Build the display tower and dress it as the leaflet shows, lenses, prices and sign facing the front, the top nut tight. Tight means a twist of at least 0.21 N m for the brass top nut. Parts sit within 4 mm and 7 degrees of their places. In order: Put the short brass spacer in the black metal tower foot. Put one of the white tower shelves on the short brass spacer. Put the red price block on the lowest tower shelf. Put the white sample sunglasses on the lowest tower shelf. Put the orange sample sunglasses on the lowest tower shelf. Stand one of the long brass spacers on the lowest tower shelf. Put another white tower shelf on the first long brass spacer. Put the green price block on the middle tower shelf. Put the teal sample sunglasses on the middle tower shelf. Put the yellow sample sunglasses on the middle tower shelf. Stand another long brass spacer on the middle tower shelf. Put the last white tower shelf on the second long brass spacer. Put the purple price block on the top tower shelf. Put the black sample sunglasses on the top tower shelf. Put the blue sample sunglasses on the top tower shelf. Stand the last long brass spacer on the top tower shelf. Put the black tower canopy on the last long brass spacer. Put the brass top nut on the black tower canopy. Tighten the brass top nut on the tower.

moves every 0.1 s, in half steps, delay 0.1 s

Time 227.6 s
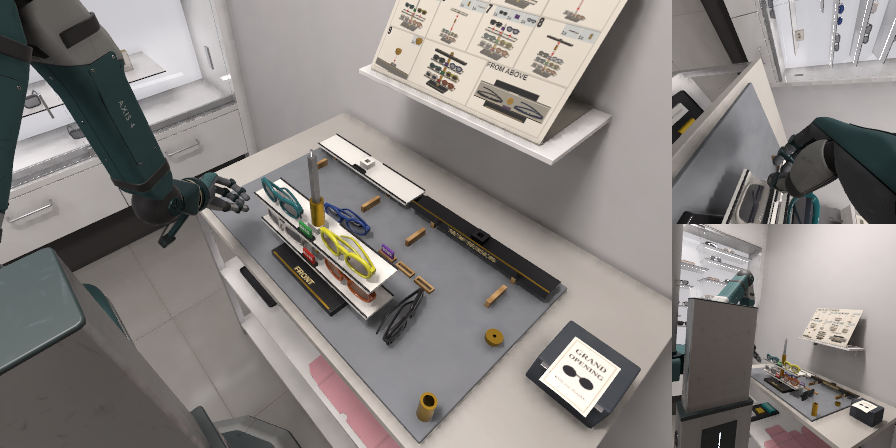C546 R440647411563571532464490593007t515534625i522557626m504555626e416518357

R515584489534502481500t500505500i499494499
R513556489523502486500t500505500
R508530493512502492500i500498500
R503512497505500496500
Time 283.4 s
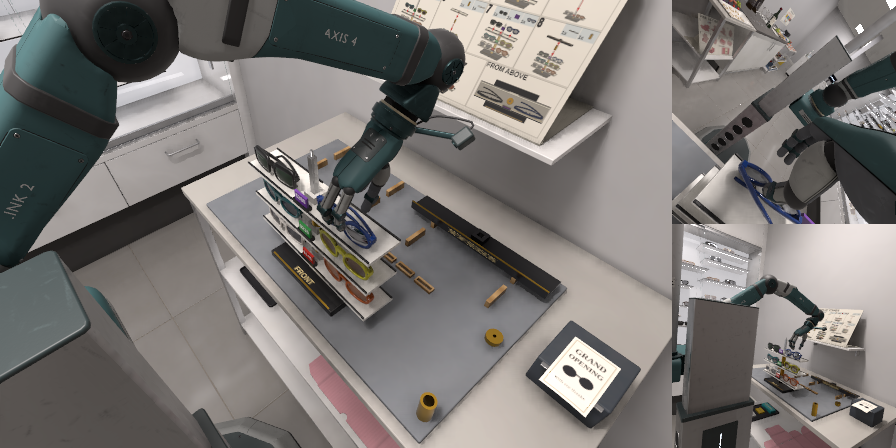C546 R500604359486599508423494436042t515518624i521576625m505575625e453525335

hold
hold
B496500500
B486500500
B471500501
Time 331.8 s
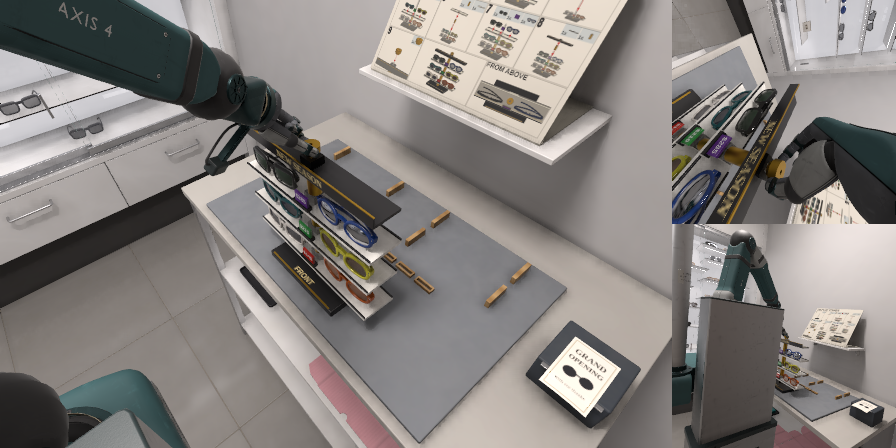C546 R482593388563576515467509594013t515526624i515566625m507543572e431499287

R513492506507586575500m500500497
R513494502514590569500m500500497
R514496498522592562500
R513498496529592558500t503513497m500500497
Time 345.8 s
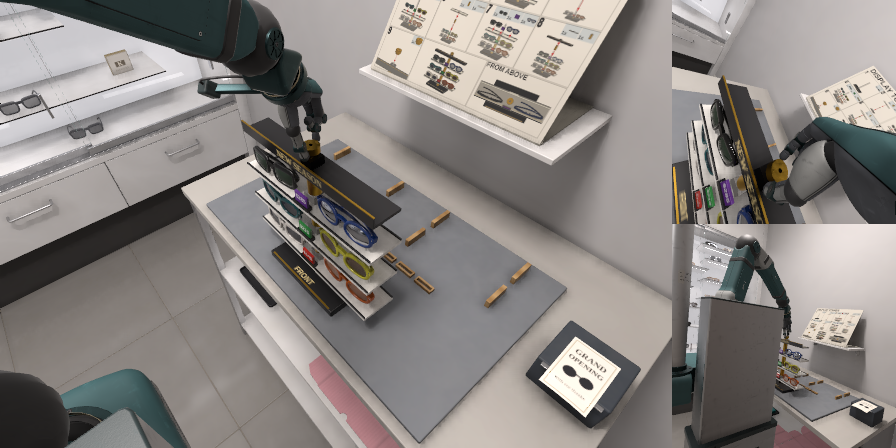C546 R483592388516599496526500597023t515521625i515573626m507544574e434500292

R488506495494426435500
R487508494498432434500t500506500i500495500
R490506495501446443500t500500499i500494500
R494504496502464460500t500504499i500497499m500500499
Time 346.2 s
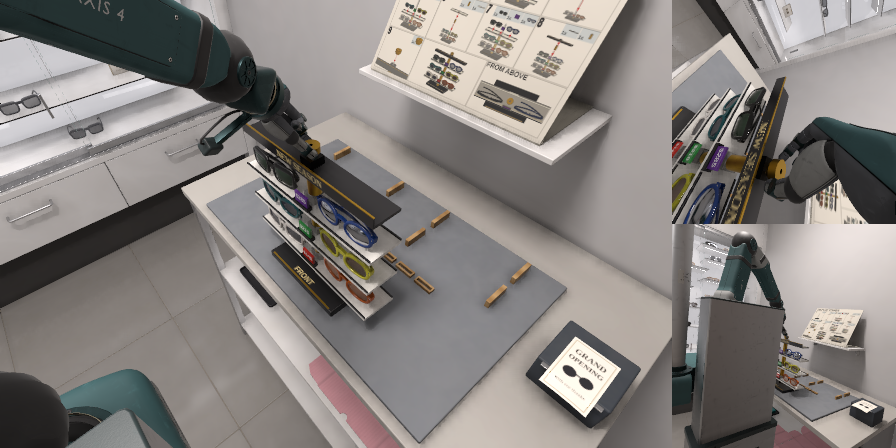C546 R482593388559580511472507596017t515525625i515569626m507544574e431499288

R500500500499494492500t500508498i501494498m500500498
R503496503498522526500t500514497i501490497m500500497
R506494506499546551500t501514497i502489497m500500497
R509492508501562563500i501489497m500500497
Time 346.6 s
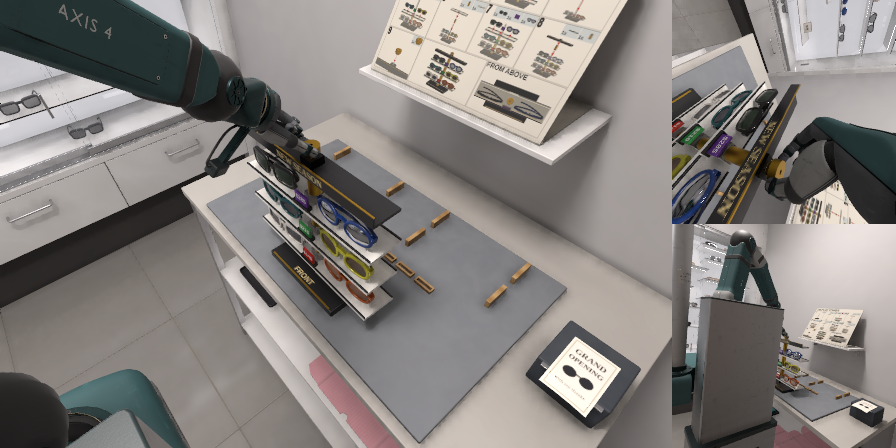C546 R482593388564575515466510594014t515526624i516566625m507544573e431499287

R511494507504572566500m500500497
R512494505508576563500m500500497
R513496502515578558500m500500497
R513498500520580555500
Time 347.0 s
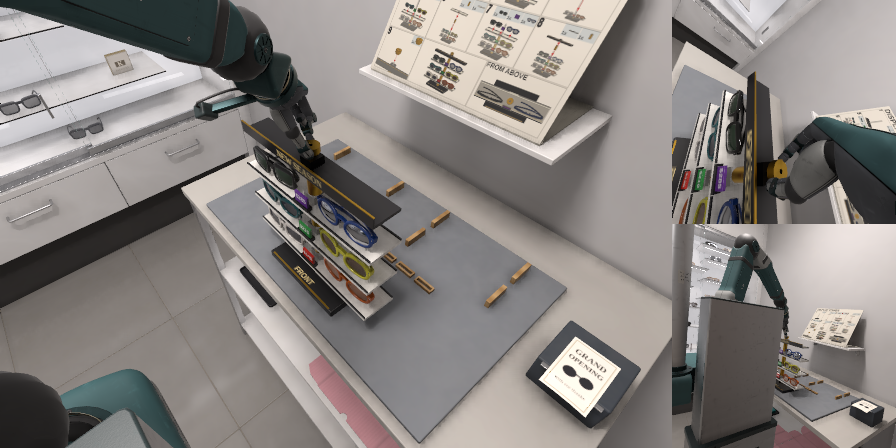C546 R483592388525597496514501599013t514527624i515566625m507544569e434500291

R511498496527580550500m500500497
R510500493532578546500
R507500489537576545500t503514496m500500497
R506502487541574543500
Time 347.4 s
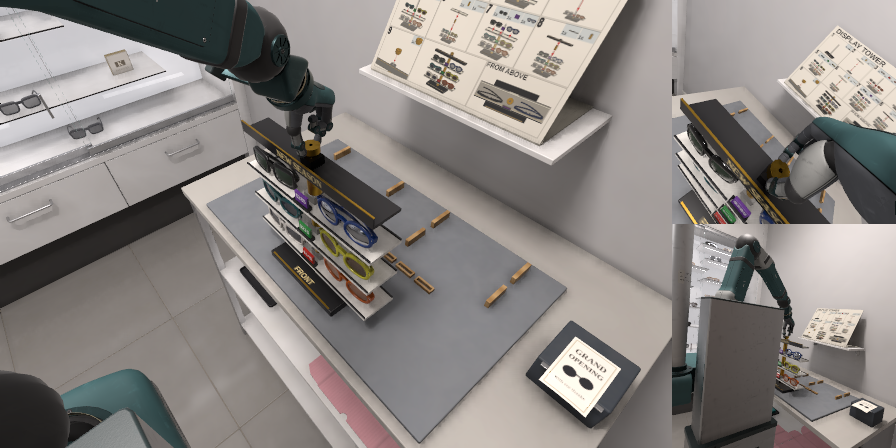C546 R483592388487599512567500574013t514527624i515566625m507544566e435500291

R505504488550572543500
R504506486553566540500t502509498i501491498m500501499
R502506487546550533500t501503500i501497500m500501500
R501506489535536524500t500499500i500501500m500500501
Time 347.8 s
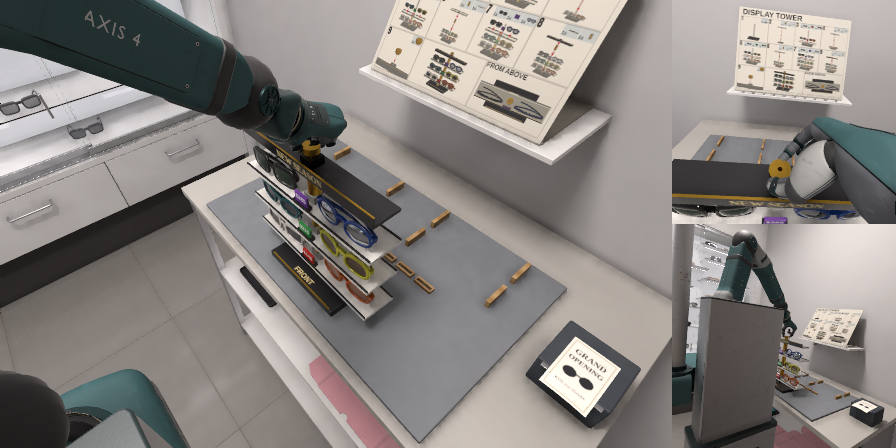C546 R484592388476580555595507531013t514527624i515567625m507544564e433499286

R500504494521518514500t500497500i500503500
Rt500495500i499504500
Ri500503500
Rt500496500m500500501
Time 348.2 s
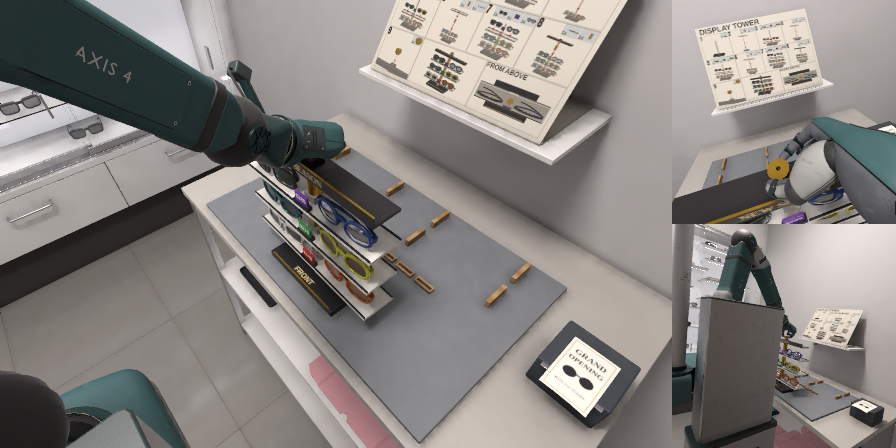C546 R484593387478566572598514517018t514524624i515570625m507544564e432499285

R500498500497498499500t501498500m500499505
R501498504485488492500i500501500m500499507
R502496506471474482500m499500506
R501494510457456470500m499500505
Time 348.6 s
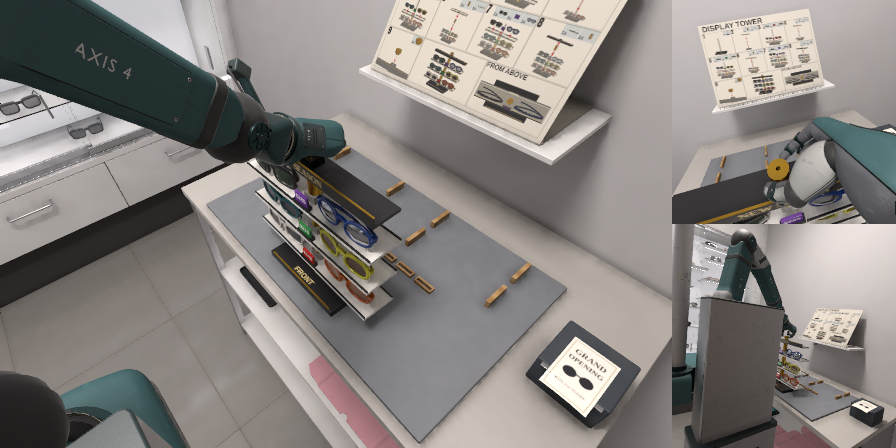C546 R484593387477570568597513519022t515521624i515572625m507543569e432499285

R498494513448440462500
R496494514449432460500m500500502
R495496512455426458500
R492496509461424456500
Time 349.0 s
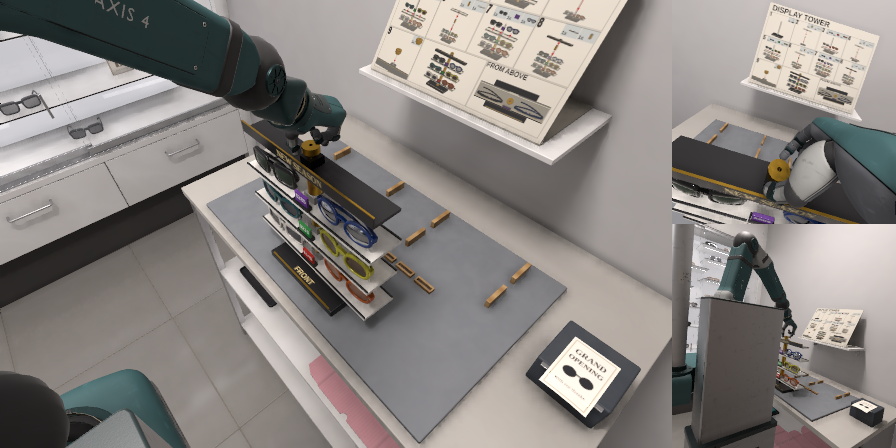C546 R484593388479593529584502555022t515521624i515573625m506543573e434500289

R490498507466422454500
R489500506473420450500
R487502504479420448500
R487502500484422444500
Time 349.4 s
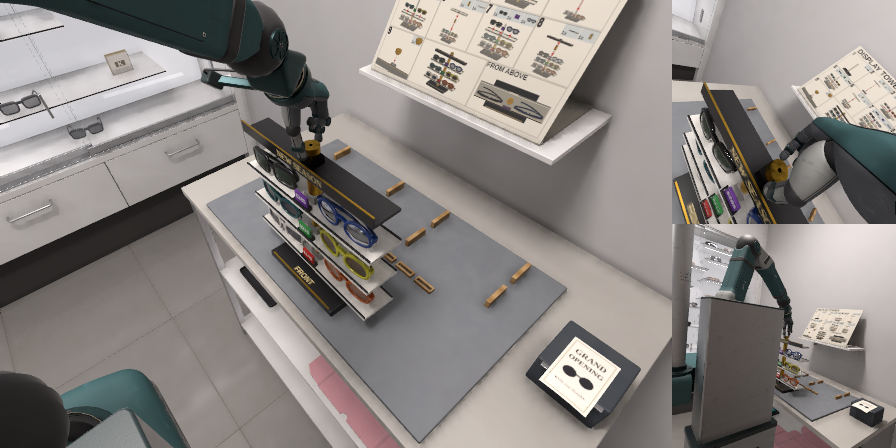C546 R484592388506600498539499592023t515521624i515573625m506543574e435500292

R487504498487424441500t500505500i500495500
R488504495492426437500
R487506494498432434500t500505500i500495500
R489506493501446443500t500501500i500495500
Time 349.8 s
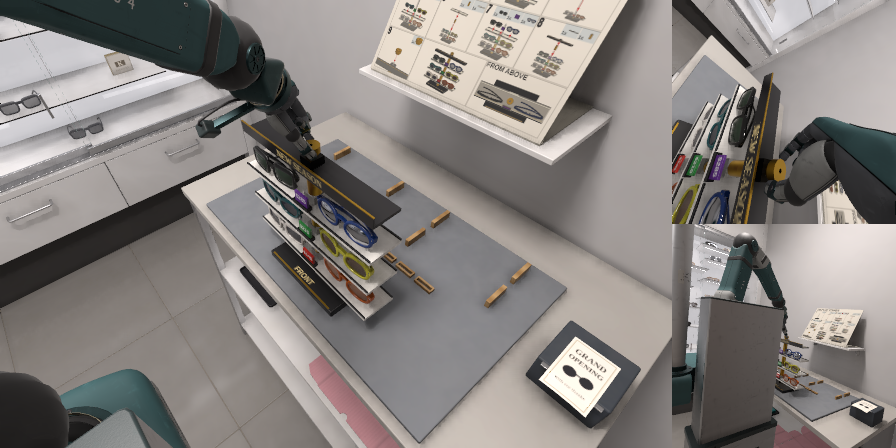C546 R483593388549587504484505599018t515524624i515570625m506543574e432500289

R494506496502464460500i500499500
R500502500499494492500t500505499i500496499
R503498503498520526500t501510498i501492498m500500497
R506494506499546551500t501513497i501488497
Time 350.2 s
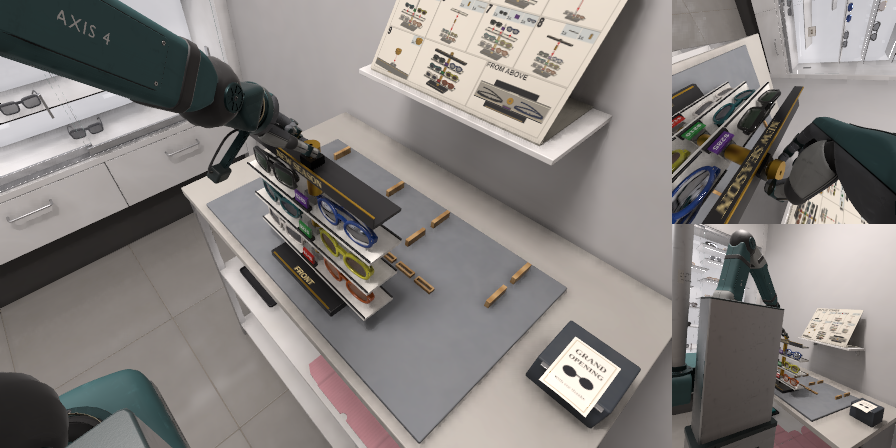C546 R482593388568570520461512591016t515524624i515567625m506543574e431499287

R509492508502564565500m500500497
R511492507504572566500t502514497i501488497m500500497
R512494505509576562500m500500497
R513496502515578558500m500500497
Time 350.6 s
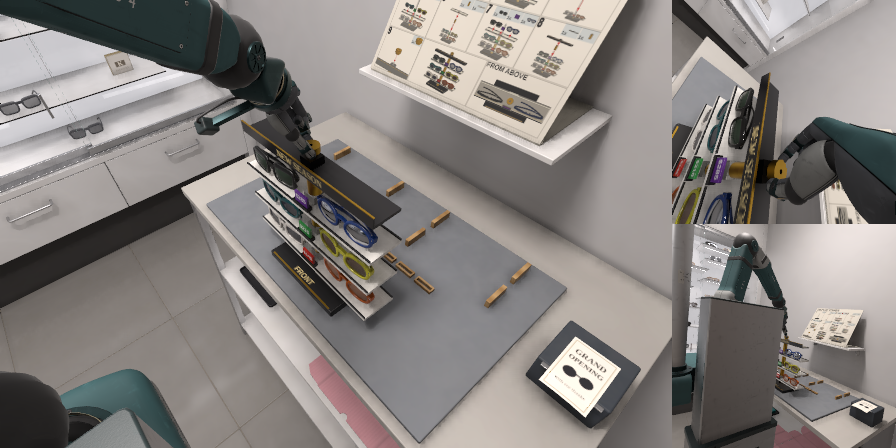C546 R483593388536593498500502600013t514526624i515565625m506543570e433500290

R512498498519578553500i502489497m500500497
R511498494525578551500
R510500493532580546500t503513497m500500497
R508502491537578545500
